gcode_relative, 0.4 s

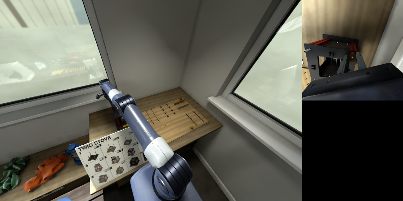R 732 157 161, 0 0 -100, 90 43 0, 24. Base. Camera 17 119 813, 65 -31 -69, -43 -90 0

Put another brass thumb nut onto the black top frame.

G91 G1 X0.0 Y0.0 Z0.0 A-0.2 B0.1 C-0.1 S35.3
